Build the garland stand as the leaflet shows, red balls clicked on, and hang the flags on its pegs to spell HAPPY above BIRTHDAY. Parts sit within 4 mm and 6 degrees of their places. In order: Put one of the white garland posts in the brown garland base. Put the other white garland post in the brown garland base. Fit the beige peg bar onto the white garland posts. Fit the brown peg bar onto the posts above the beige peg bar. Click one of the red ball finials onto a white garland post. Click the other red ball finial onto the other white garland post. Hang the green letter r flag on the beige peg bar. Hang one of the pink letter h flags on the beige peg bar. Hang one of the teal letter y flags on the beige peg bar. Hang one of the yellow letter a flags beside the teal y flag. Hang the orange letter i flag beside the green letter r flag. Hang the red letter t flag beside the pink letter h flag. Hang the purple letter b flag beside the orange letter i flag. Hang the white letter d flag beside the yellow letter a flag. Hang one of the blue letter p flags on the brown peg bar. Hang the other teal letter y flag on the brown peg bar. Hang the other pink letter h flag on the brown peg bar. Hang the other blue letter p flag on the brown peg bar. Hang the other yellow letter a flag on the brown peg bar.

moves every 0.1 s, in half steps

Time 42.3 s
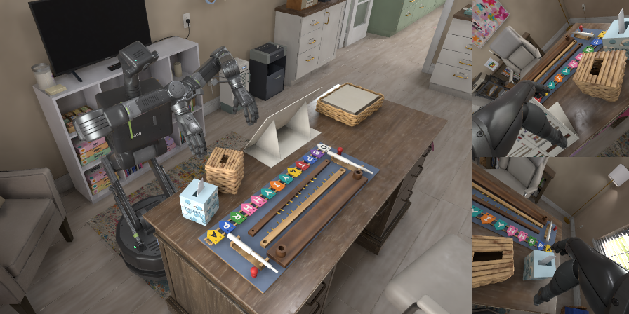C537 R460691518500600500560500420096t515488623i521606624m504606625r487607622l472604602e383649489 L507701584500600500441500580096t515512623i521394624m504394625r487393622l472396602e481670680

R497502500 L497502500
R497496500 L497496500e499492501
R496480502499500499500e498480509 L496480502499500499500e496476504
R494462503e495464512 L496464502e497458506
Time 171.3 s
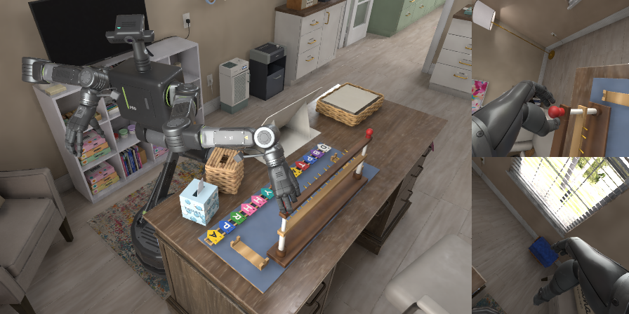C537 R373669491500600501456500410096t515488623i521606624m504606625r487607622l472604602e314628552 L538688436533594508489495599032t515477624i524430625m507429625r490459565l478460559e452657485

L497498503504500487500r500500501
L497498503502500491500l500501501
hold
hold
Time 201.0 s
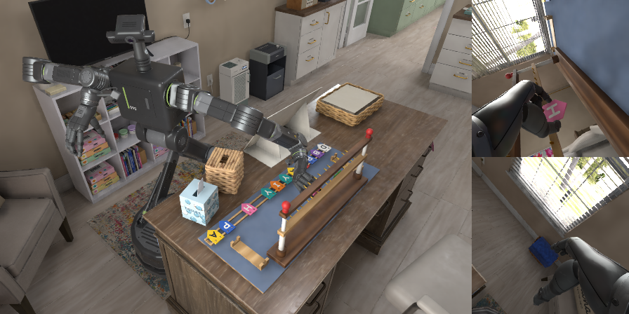C537 R373668491500600500456500410096t515488623i521606624m504606625r487607622l472604602e314628552 L575727488566540436570500572026t515481624i515425625m506456563r490458556l478458551e509658509

hold
hold
L503500497
L505502494
L507504493
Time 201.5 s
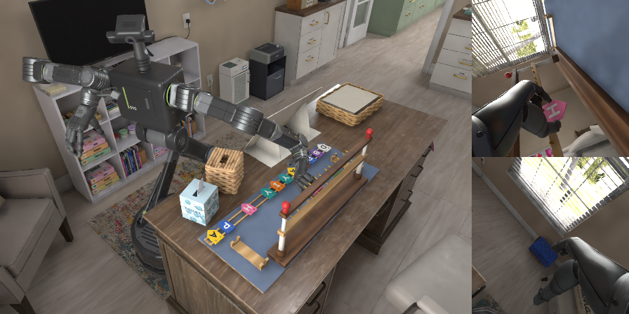C537 R373668491500600500456500410096t515488623i521606624m504606625r487607622l472604602e314628552 L576727487566540436570500572026t515481624i515425625m506456563r490458556l478458551e509658509

L507504493
L505504494
L504504496
hold
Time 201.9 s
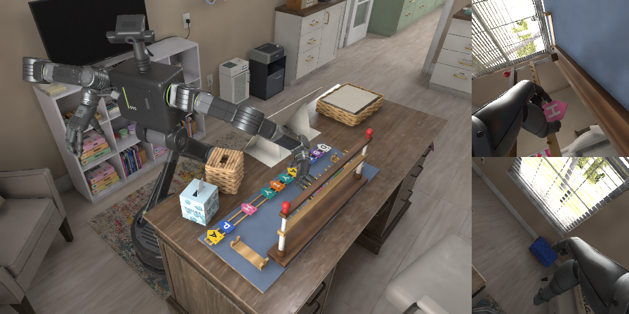C537 R373668491500600500456500410096t515488623i521606624m504606625r487607622l472604602e314628552 L577727486566540436570500572026t515481624i515425625m506456563r490458556l478458551e510659510

hold
hold
Lt501494499i501506499r500499500
Lt500501500i500501500r500500499
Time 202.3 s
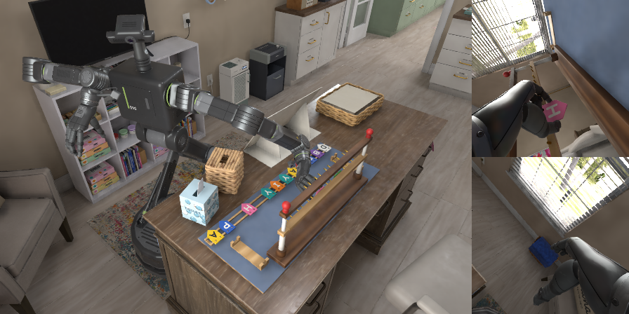C537 R373668491500600500456500410096t515488623i521606624m504606625r487607622l472604602e314628552 L577727486566540436570500572027t515482624i515425625m506456563r490458556l478458551e510659510

Li500499500r500501500
Lt500501500i500498500r500501500
Lt500502500i500498500
Li500498500r500499500
Li500499500m500500501r500500501l500500501
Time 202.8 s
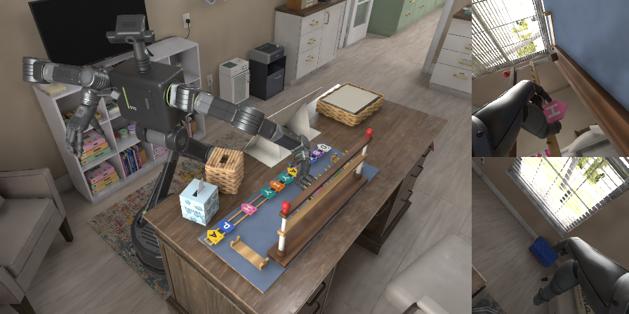C537 R373668491500600500456500410096t515488623i521606624m504606625r487607622l472604602e314628552 L577727486566540436570500572031t515484625i515422625m506456563r490459556l478458551e510659510

Lm500501505r500501502l500501501
L492500506m500501507r500501505l500501504
L478498518501500501500m500501507l501502506
L462500533506500508500m500500506r500500507l501501503
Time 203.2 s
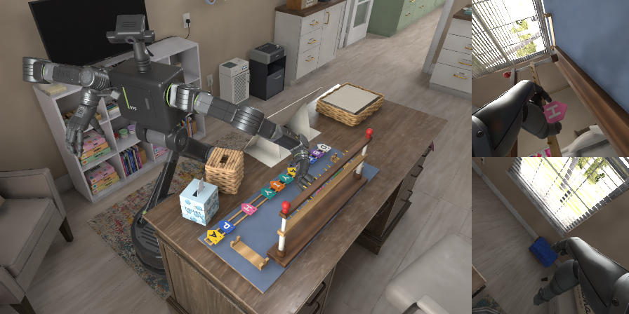C537 R373668491500600500456500410096t515488623i521606624m504606625r487607622l472604602e314628552 L576727487565541436570500572031t515485625i515422625m506457570r490460560l478459555e509658509

L447506543515500516500l500500502
L440514545525500526500r500500504l500500502
L441520541534500534500
L445524536537500540500
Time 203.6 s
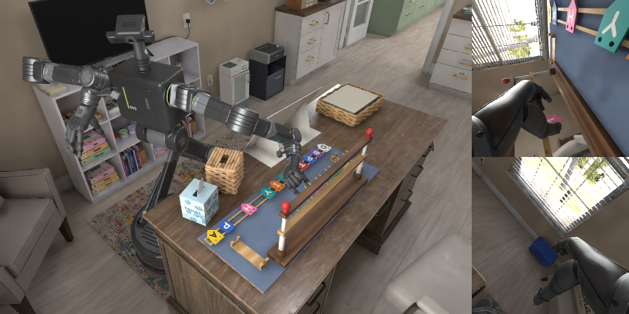C537 R373668491500600500456500410096t515488623i521606624m504606625r487607622l472604602e314628552 L564730496557561445570500572031t515485625i515422625m506457574r490460566l478460558e504656505

L446526535540500542500l500500501
L448526533540500542500
L448526533540500539500e479510481
L448528533540500539500l501501501e484514485
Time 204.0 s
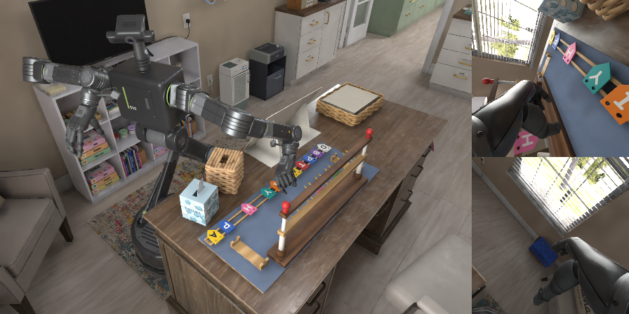C537 R373668491500600500456500410096t515488623i521606624m504606625r487607622l472604602e314628552 L552736504535588466570500572031t515485625i515422625m506457574r490460566l478460558e499657501

L448528533538500541500e490514491
L450528530537500540500
L452528529536500538500
L457526526532500533500
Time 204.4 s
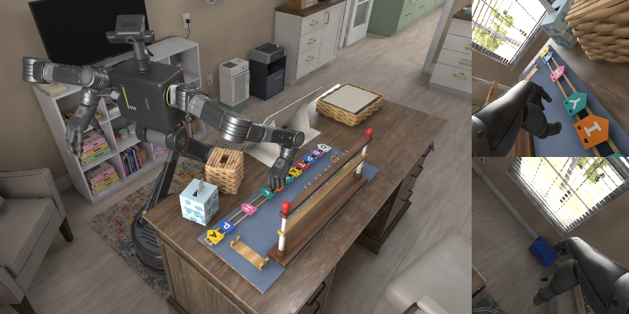C537 R373668491500600501456500410096t515488623i521606624m504606625r487607622l472604602e314628552 L540743512508599492570500572031t515485625i515422625m506457574r490460566l479461559e498660500

L466520523527500527500
L474516517519500520500
L481512512513500515500
L486508509509500508500
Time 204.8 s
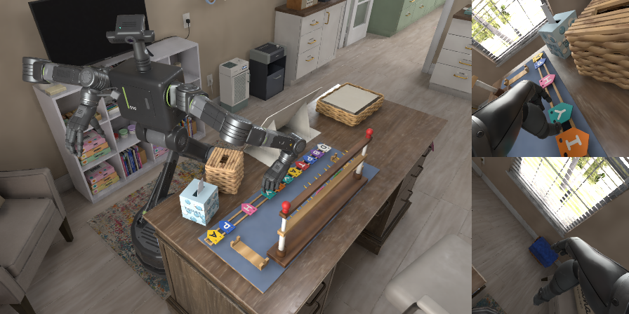C537 R373668491500600500456500410096t515488623i521606624m504606625r487607622l472604602e314628552 L534746516492599508569500572031t515485625i515422625m506457574r490460566l479461559e499662500

L493504505504500504500
hold
hold
L499514501
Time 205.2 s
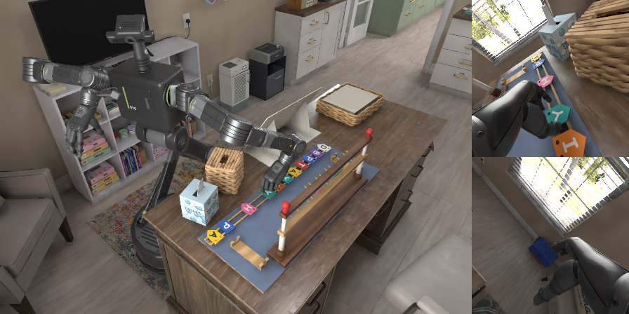C537 R373668491500600500456500410096t515488623i521606624m504606625r487607622l472604602e314628552 L533747517490599510569500572031t515485625i515422625m506457574r490460566l479461559e499663500

L499524501
L499528501
L500528500
L497524500
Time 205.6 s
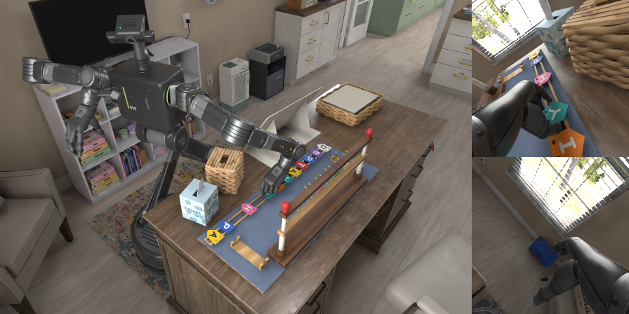C537 R373668491500600500456500410096t515488623i521606624m504606625r487607622l472604602e314628552 L533752517490599510569500572031t515485625i515422625m506457574r490460566l479461559e501664501

L499518501
L499510501
hold
hold
Lt500497500i500503500
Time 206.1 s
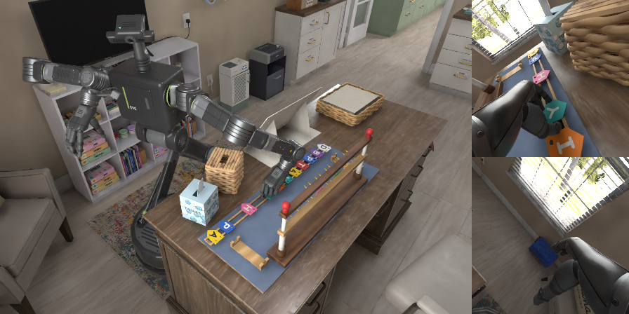C537 R373668491500600500456500410096t515488623i521606624m504606625r487607622l472604602e314628552 L533754517490599510569500572031t515485625i515422625m506457574r490460566l479461559e502665502

Lt500495500i500505500
Lt500495500i500505500
Lt500499500i500501500
Lt501495499i501505499r500500499
Lt501490498i501510498m500500497r500500497l500500497
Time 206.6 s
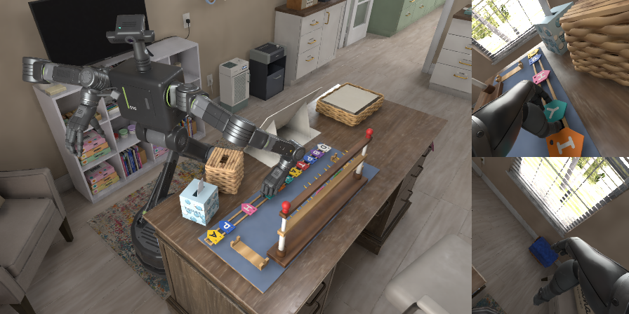C537 R373668491500600500456500410096t515488623i521606624m504606625r487607622l472604602e314628552 L533754517490599510569500572027t515482624i515425625m506457574r490460565l479461559e502665502

L497498500t501488498i501512498l501500497
L499484499499500499500m500500497r500500497
L500466494496500496500t500488498m500500497r500500497l501499498
L499450475487500488500m500500497l500500498
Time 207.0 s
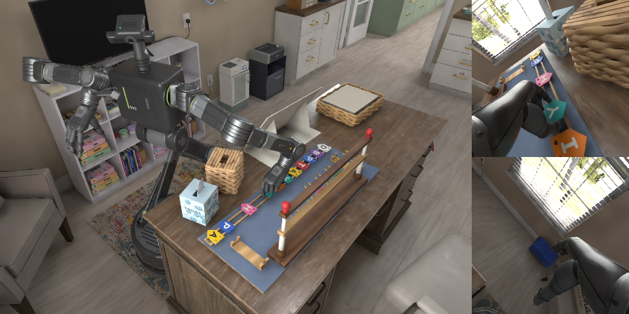C537 R373668491500600500456500410096t515488623i521606624m504606625r487607622l472604602e314628552 L534749516492599508569500572026t515482624i515425625m506457569r490460561l479460556e500663501

L500444453478500477500m500500497r500500497l500500498
L500454432470500467500m500500497r500500497l500500498
L502466421466500463500e446464470
L502474418462500462500m500500497r500499498l500499498e449472475
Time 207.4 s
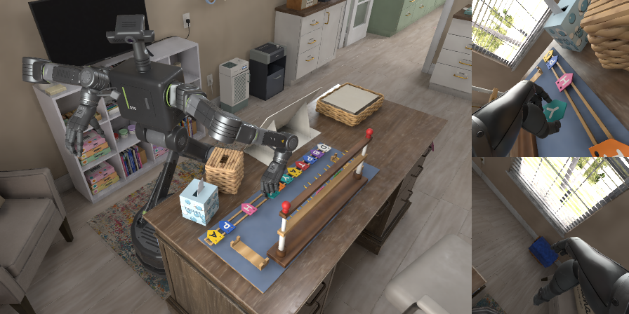C537 R373668491500600501456500410096t515488623i521606624m504606625r487607622l472604602e314628552 L535740500515598485569500572026t515481624i515425625m507456566r490460559l479460553e490656495

L502476418462500459500e454470482
L504476416462500459500e454464485
L502474415462500459500m500499498r500499499l500499499e461474489
L502476418462500459500
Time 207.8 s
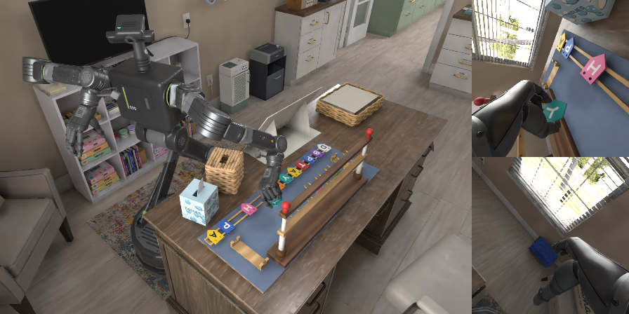C537 R373668491500600501456500410096t515488623i521606624m504606625r487607622l472604602e314628552 L537734481542581460569500572026t515481624i515425625m507456563r490459557l478459552e480650491

L504476416462500459500
L504480419462500462500m500499500r499499499
L503480423465500465500
L503484438470500470500
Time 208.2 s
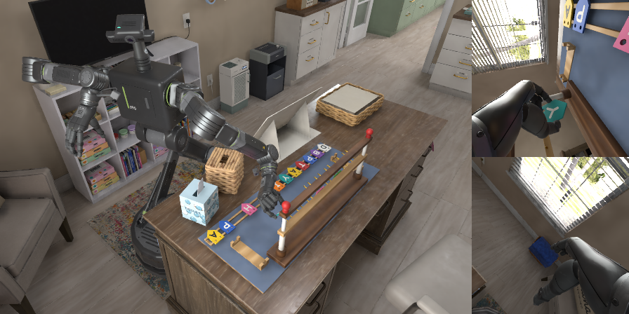C537 R373669491500600501456500410096t515488623i521606624m504606625r487607622l472604602e314628552 L538728463561554442569500572027t515481624i515425625m507455563r490458556l478458551e476649490

L504488452478500477500
L501492466484500482500
L500494476488500486500
L498496487
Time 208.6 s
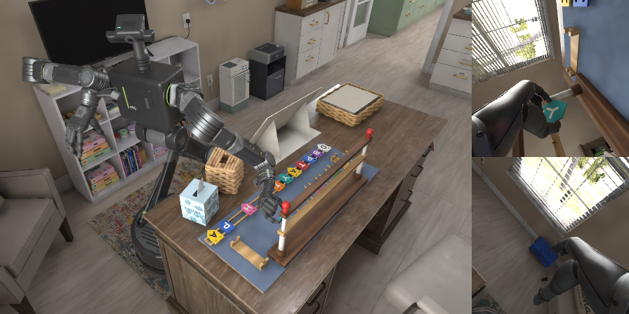C537 R373669491500600501456500410096t515488623i521606624m504606625r487607622l472604602e314628552 L539726456566541437569500572027t515481624i515425625m507455563r490458556l478458551e474650489

L499498499497500497500
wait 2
L500502503
hold
L500502500
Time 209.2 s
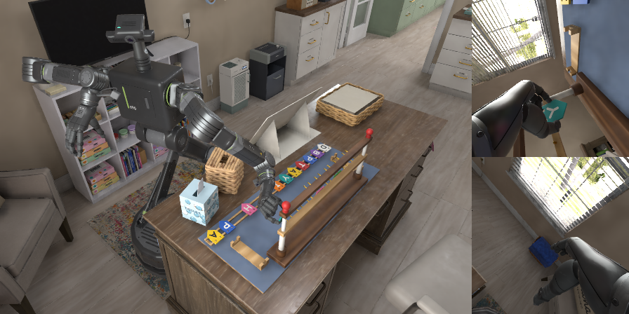C537 R373668491500600501456500410096t515488623i521606624m504606625r487607622l472604602e314628552 L539726456567540437569500572027t515481624i515425625m507455563r490458556l478458551e474650489

L504502498
L506502497500500503500
L506502497
L504502496
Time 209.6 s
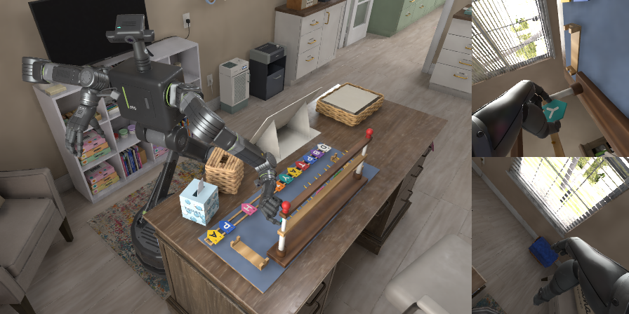C537 R373668491500600501456500410096t515488623i521606624m504606625r487607622l472604602e314628552 L540726455566541437569500572027t515481624i515425625m507455563r490458556l478458551e475650489

L504502498
L504502498
L503502497
L503502497
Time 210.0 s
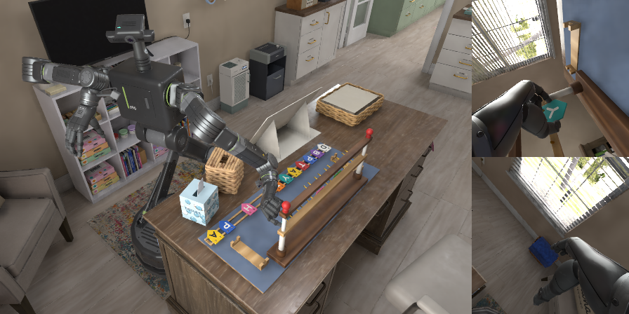C537 R373668491500600501456500410096t515488623i521606624m504606625r487607622l472604602e314628552 L541726454566541437569500572027t515481624i515425625m507455563r490458556l478458551e476651490

L504502498
hold
L500500500
L499500501
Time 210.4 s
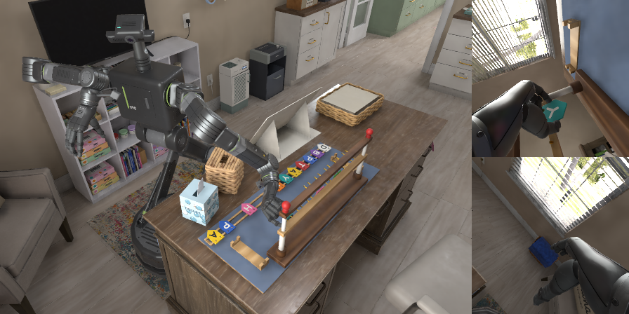C537 R373668491500600501456500410096t515488623i521606624m504606625r487607622l472604602e314628552 L542727453566541437569500572027t515481624i515425625m507455563r490458556l478458551e476651490

hold
hold
hold
L503502500
L507502495
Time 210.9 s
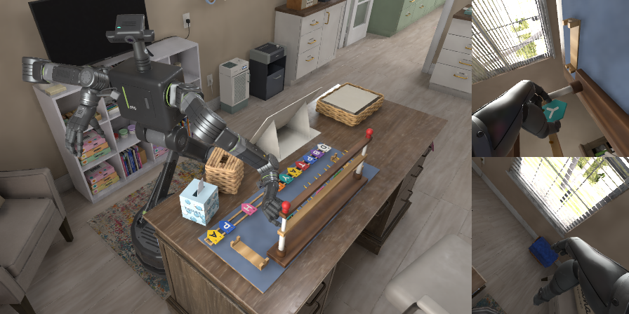C537 R373668491500600501456500410096t515488623i521606624m504606625r487607622l472604602e314628552 L542727453566541437569500572027t515481624i515425625m507455563r490458556l478458551e476651490

L507502493
L507502493
L507504495
L506504497
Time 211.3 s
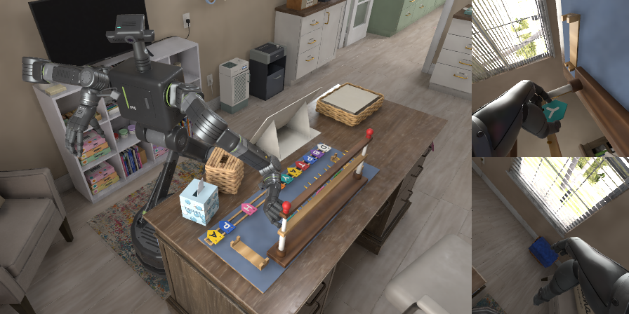C537 R373668491500600501456500410096t515488623i521606624m504606625r487607622l472604602e314628552 L544727451566541437569500572027t514481624i515425625m507455563r490458556l478458551e477652490

hold
hold
hold
hold
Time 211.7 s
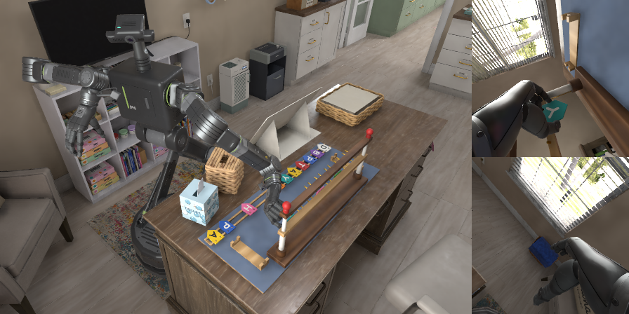C537 R373668491500600501456500410096t515488623i521606624m504606625r487607622l472604602e314628552 L544727451566541437569500572027t514481624i515425625m507455563r490458556l478458551e478652490

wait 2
Lt501491499i501510499r500499499
Lt501497500i501504500r500499500
Lt500501500i500499500r500501500
Lt500501500r500501500
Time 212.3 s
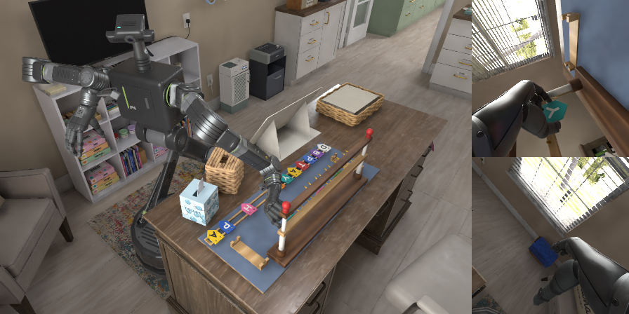C537 R373668491500600501456500410096t515488623i521606624m504606625r487607622l472604602e314628552 L544727451566541437569500572028t514482624i515424625m507455563r490458556l478458551e478652490

Lt500502500i500498500
hold
L497500503
L486498515i500499500m500501503r500501502l500501501
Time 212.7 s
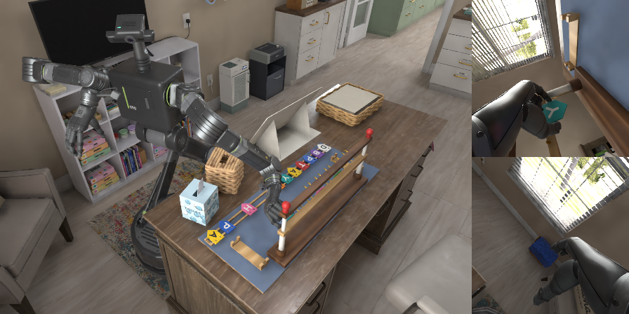C537 R373668491500600501456500410096t515488623i521606624m504606625r487607622l472604602e314628552 L544727451566541437569500572031t514484624i515423625m507455563r490458556l478458551e478652490

L474498531m500501506r500501504l500501504
L477502560509500508500l500501503
L492508588516500518500t501500500m500500506r500500506l501501505
L514514608524500527500m500500505l501501504
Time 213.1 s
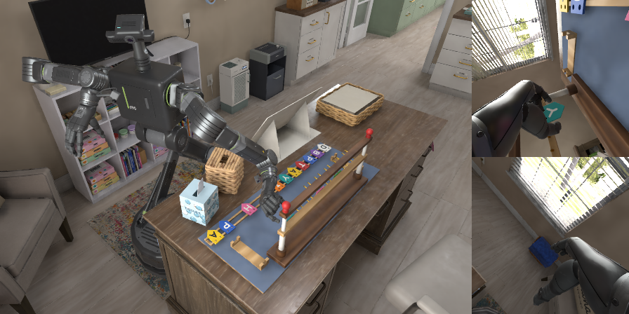C537 R373669491500600501456500410096t515488623i521606624m504606625r487607622l472604602e314628552 L540728462564548439569500572031t514484624i515422625m507456569r490459561l478460555e477650490

L530520618530498533500m500501505r500500504l501501504
L537522622533498535500
L539522620533500535500r500500502
L539522620533500535500
